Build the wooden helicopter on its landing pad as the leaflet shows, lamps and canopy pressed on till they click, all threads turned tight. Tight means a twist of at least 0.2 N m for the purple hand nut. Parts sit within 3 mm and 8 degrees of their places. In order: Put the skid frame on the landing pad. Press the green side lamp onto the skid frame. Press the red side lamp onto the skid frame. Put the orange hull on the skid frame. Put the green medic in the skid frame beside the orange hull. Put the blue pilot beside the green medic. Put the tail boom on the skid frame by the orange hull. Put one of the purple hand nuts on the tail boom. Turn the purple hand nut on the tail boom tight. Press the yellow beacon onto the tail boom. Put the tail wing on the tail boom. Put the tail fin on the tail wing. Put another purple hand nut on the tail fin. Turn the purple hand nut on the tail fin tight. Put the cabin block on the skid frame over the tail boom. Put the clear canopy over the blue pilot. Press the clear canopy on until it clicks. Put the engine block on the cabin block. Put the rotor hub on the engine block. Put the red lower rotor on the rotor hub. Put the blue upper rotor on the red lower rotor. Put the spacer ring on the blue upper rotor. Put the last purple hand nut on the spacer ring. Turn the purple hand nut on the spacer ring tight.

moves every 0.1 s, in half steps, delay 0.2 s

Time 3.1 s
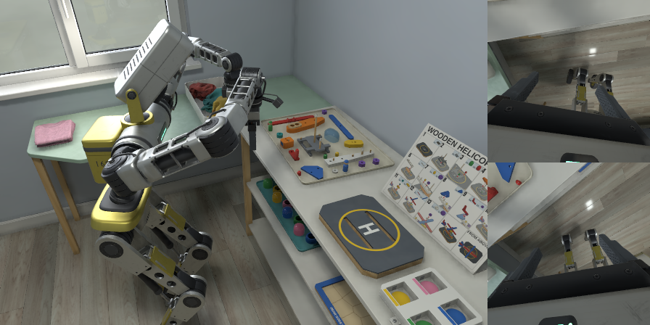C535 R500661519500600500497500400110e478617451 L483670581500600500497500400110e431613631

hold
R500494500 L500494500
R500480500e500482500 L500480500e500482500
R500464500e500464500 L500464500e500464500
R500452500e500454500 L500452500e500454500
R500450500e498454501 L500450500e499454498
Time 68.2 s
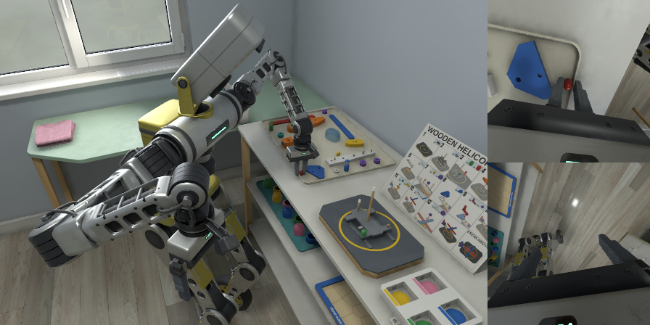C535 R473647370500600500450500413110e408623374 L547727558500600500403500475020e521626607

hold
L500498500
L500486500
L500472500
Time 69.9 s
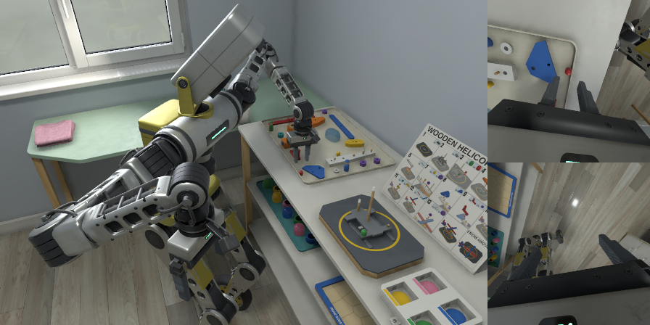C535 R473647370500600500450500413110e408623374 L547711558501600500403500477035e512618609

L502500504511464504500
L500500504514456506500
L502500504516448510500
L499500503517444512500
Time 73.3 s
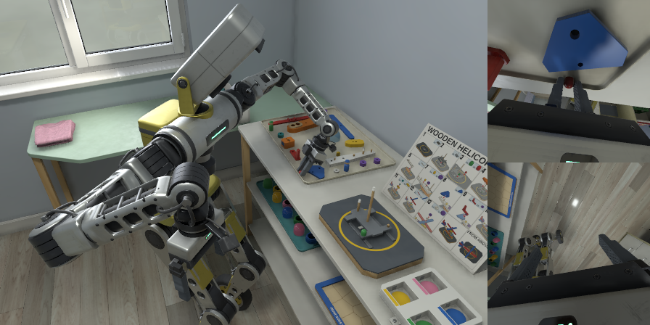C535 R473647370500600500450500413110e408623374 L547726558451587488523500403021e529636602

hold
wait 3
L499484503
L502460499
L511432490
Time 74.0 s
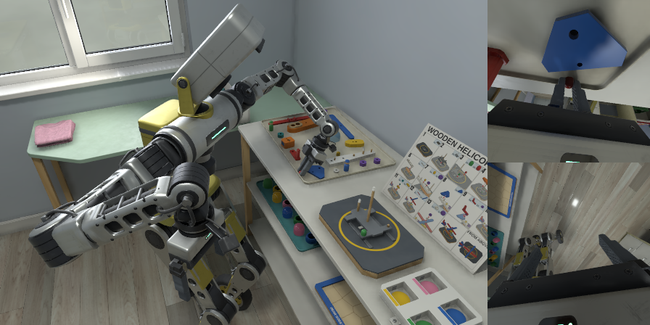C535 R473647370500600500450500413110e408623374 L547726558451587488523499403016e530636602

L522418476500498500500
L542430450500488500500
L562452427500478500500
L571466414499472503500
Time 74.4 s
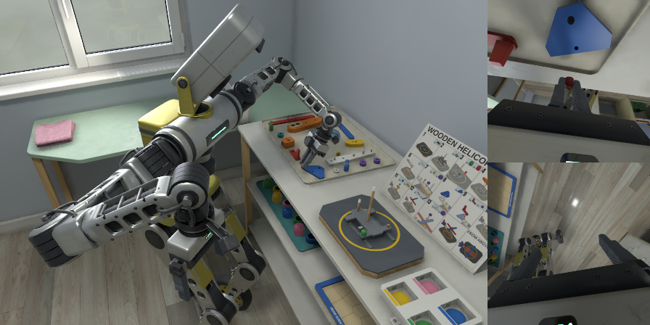C535 R473647370500600500450500413110e408623374 L549713556452587488523500403016e527632603

L571470409500470500500e556538455
L565470405500470500500e554528451
L559468402500472500500
L551470399500470500500
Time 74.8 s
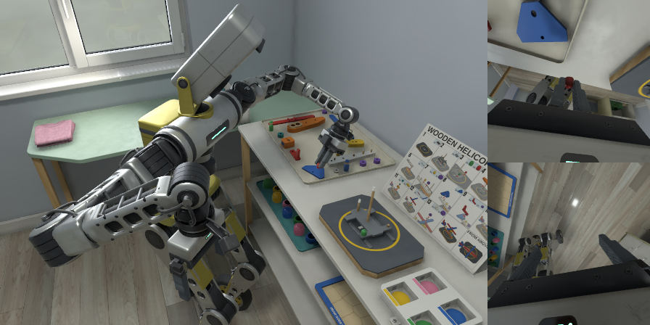C535 R473647370500600500450500413110e408623374 L563705539454587479541500409016e536640597

L547470396499470498500
L551476395499470498500
L554484397500470500500
L559496399500470500500
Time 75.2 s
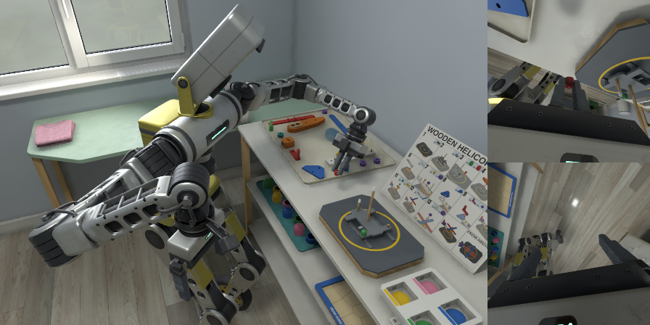C535 R473647370500600500450500413110e408623374 L574698517460587470560500420016e547645585

L562504400499470498500e539510421
L563514402499470498500e534508416
L564522404501472497500
L561530407502472499500
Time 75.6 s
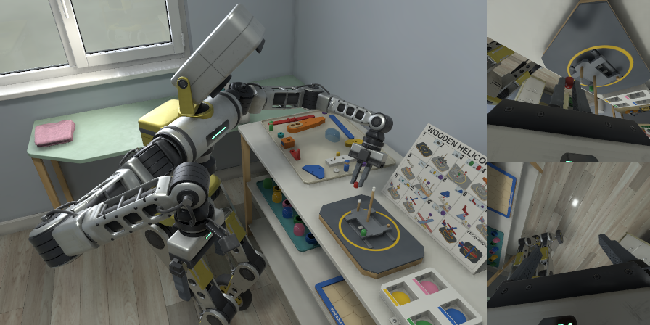C535 R473647370500600500450500413110e408623374 L587696496467586462576501435016e556648569

L558534413499472498500
L549536429499478498500
L538536446499486498500
L523534466
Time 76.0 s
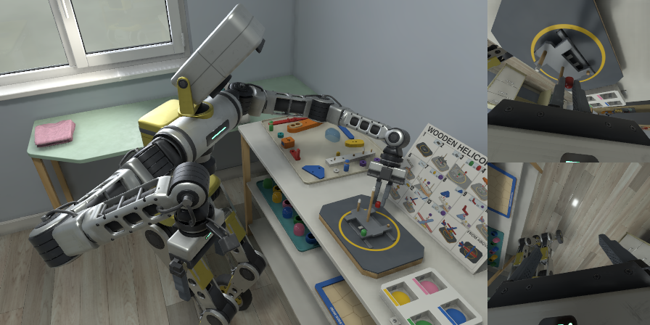C535 R473647370500600500450500413110e408623374 L600702476475587457587501451016e561651548

L513530485
L504518496
L500508500
hold
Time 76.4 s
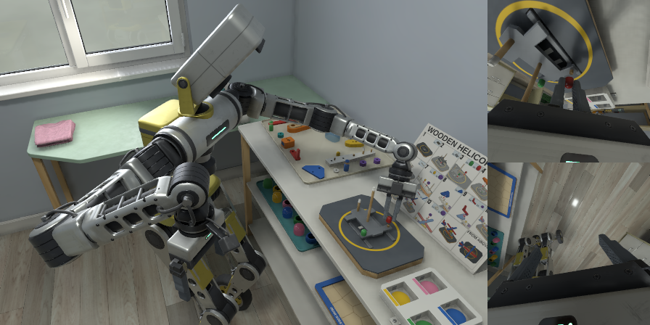C535 R473647370500600500450500413110e408623374 L605708467478587455590500457016e560653536

hold
hold
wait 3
L503502501
L503506501
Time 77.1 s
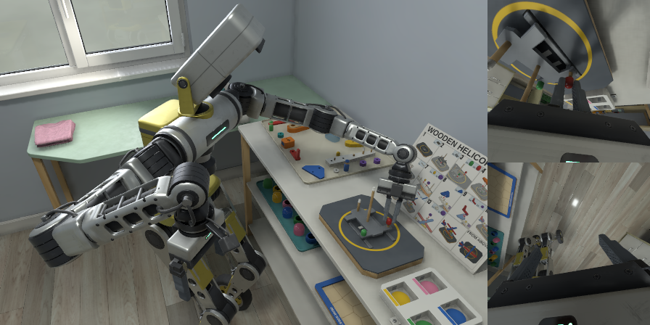C535 R473647370500600500450500413110e408623374 L605709467478587455590500457016e560653536

L502508499
L499512498
L500512500
L500512500
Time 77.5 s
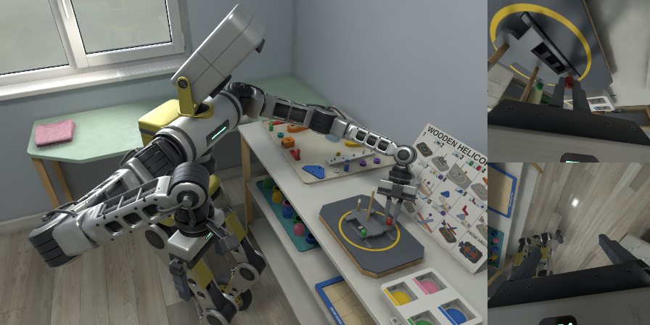C535 R473647370500600500450500413110e408623374 L606711467478587455590500457016e560653535

L500510500
L500510500
L500510500
L500514500
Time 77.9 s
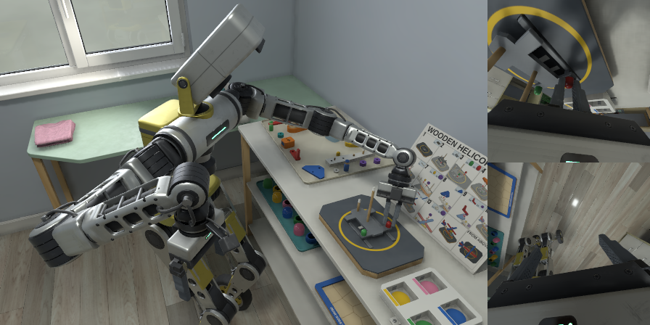C535 R473647370500600500450500413110e408623374 L606713467478586455590500457016e560654534

L500520500
L498524501
L498528501
L498532501
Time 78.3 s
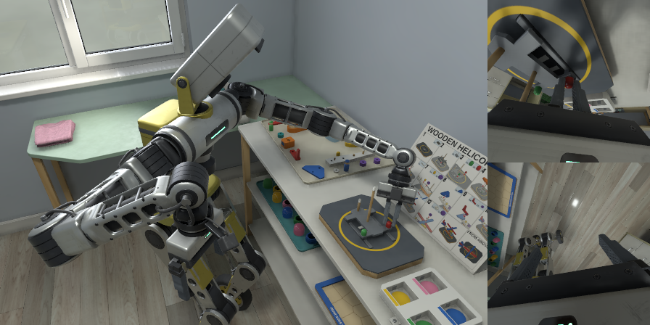C535 R472647370500600500450500413110e408623374 L606713467478586454590500457016e560655533

L498536501
L498538501
L504504498500500500500
L500504500503500501500
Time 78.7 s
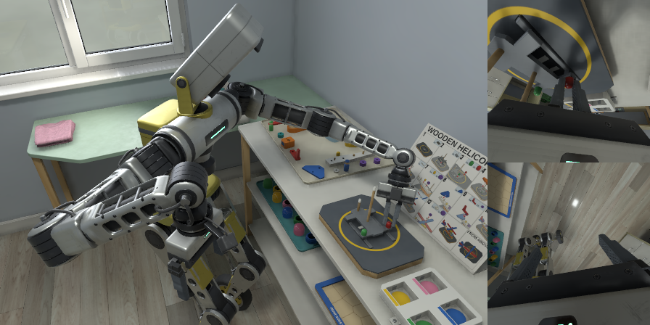C535 R472647370500600500450500413110e408623374 L606713467478586453590499457016e559655533

hold
hold
L500504500502500499500
hold
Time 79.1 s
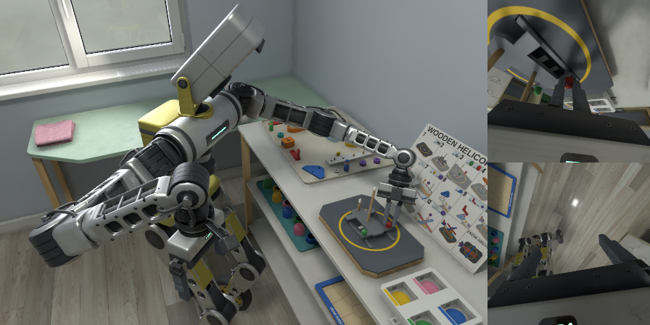C535 R473647370500600500450500413110e408623374 L606713467478586454590500457016e560655533

hold
L498504501502500499500
L498502501502500499512
L498502501503500501500
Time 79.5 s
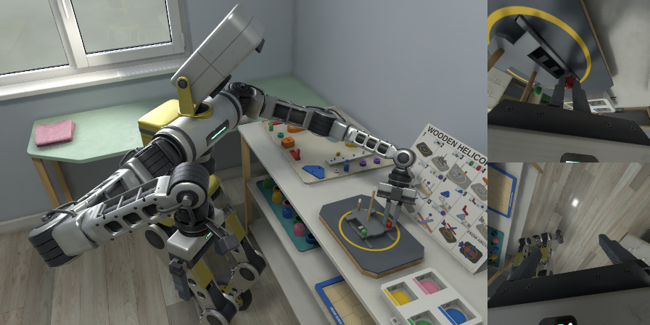C535 R473647370500600500450500413110e408623374 L606713467478586454590499457016e560655533

hold
hold
hold
L500480500
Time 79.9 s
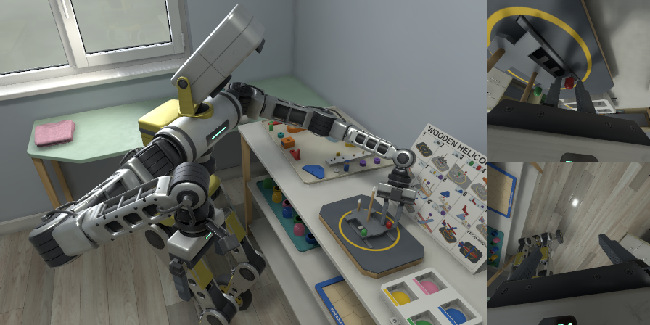C535 R473647370500600500450500413110e408623374 L606714467478587455590500457028e560655534

L500460504
L495444522502506499500
L488440544504516498500
L482456571506536495500
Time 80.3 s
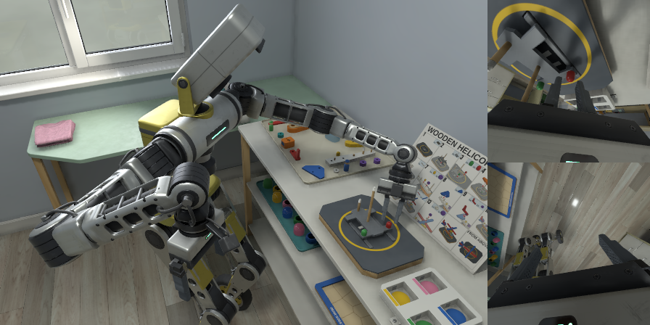C535 R473647370500600500450500413110e408623374 L605708468478587455590500456028e560653535

L478478591510554493540
L476490601512562492540
L475490602511564490540e497480553
L477490603510564488514e493478559
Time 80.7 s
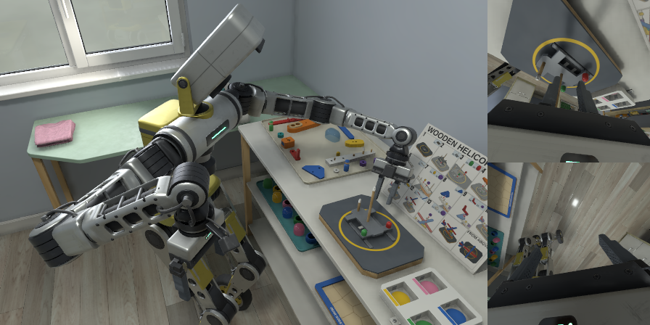C535 R473647370500600500450500413110e408623374 L601700484471590468573499432049e561649545

L479490602507564488500
L479492602506564486500
L480490599505564487500
L480490599505564487500
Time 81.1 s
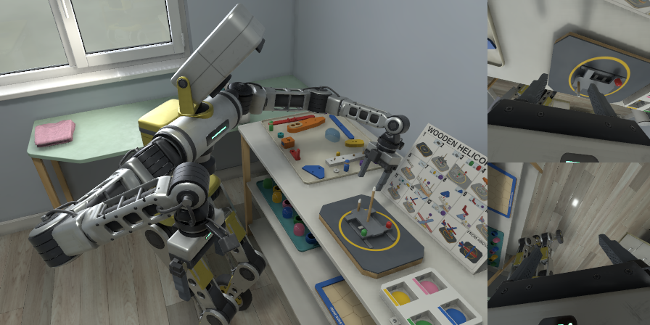C535 R473647370500600500450500413110e408623374 L597698506469594488534499406078e560645558

L482490598502564486500
L483490597499564485500
L483488597497564486500
L483488596496564487500
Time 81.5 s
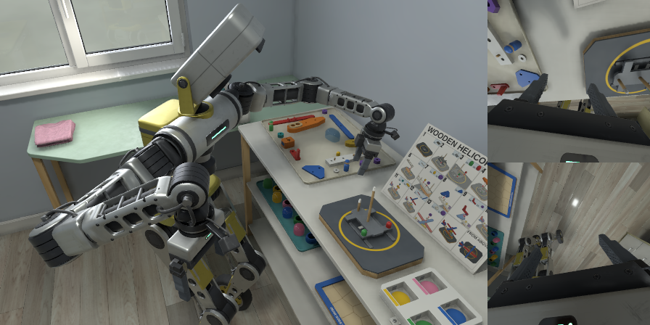C535 R473647370500600500450500413110e408623374 L593696527478598502488500401078e554643574

L484488593494564487500
L484488593492564488500
L484488593490564489500
L481490592488564490500
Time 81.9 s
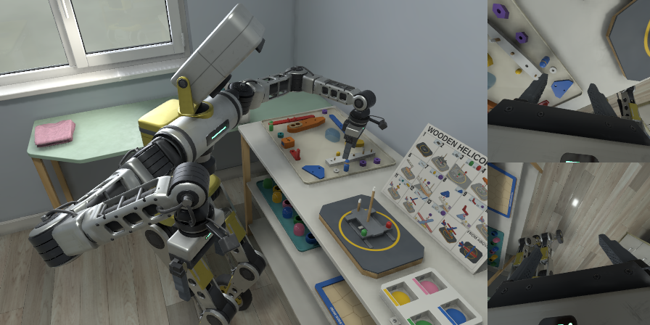C535 R473647370500600500450500413110e408623374 L589693547491599506444500417078e543638591

L482488589488564490500
L481488588488562493500
L482488585488560495500e430478535
L482492576489554496500
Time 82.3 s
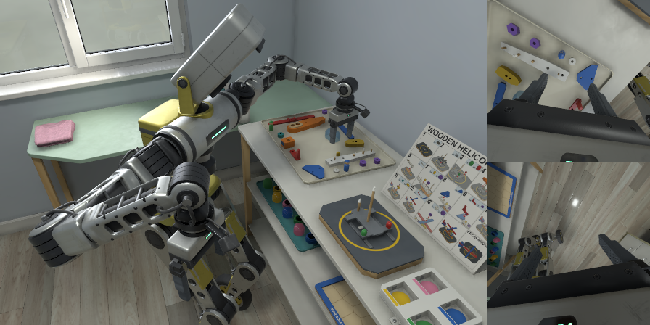C535 R473647370500600500450500413110e408623374 L585691567500600500413500451078e526631604

L485492561489544496500
L490494543493532499500
L494496528496522500500
L496498515
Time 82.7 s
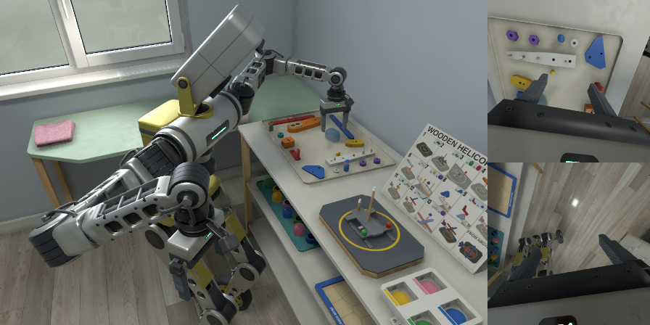C535 R473647370500600500450500413110e408623374 L582689582502600491401500485078e514627610

hold
L500500500500500500500
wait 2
B500500494
B500500483
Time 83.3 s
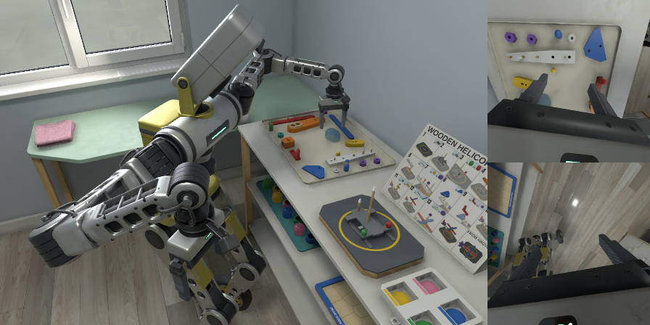C535 R473647370500600500450500413110e408623374 L581688584501599490400500492078e512626610

B500500470
R497502499 L501500497 B500500458
B500500448
L501500497 B500500439
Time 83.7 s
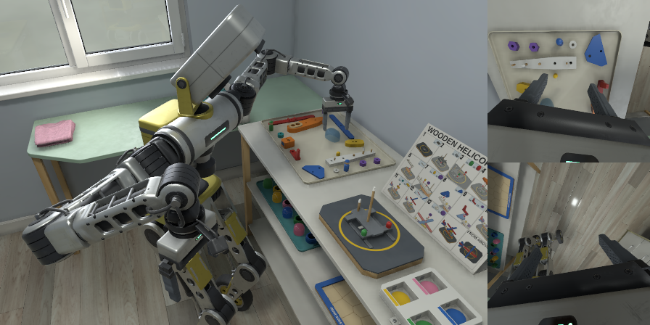C535 R467647369500600500447500415110e402623376 L585688578500599489400500496078e517626607

B500500432
B500500426
R498500501 L500500500 B500500423
B500500422
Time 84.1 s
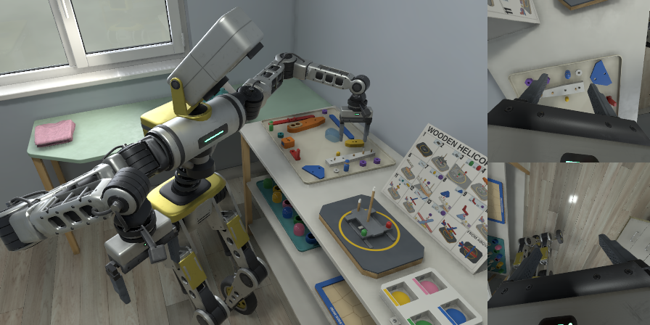C535 R444647368500600500433500426110e382623386 L597688553498599490401500514078e535626594

B500500422
L500500500 B500500425
B500500430
B500500437
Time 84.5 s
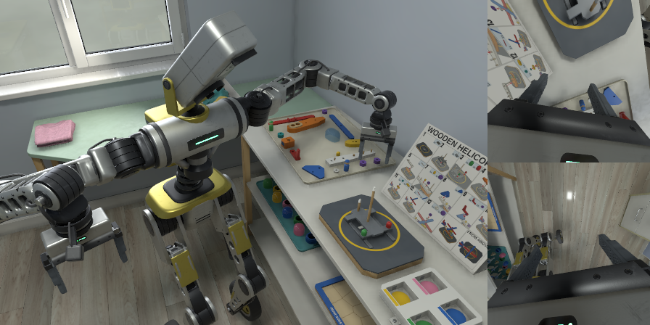C535 R414647373500600500417500443110e358624405 L606688518496599490407500536078e555626572

B500500445
R502500499 B500500455
L501500502 B500500466
B500500478
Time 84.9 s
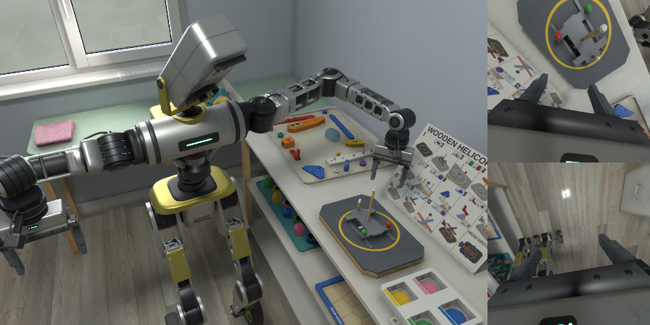C535 R391647382500600500408500460110e342624424 L607688488494599491415500553078e568626550

R502500499 L501500502 B500500490
L502500504 B495500498
B486500501
R499498503 B475500501
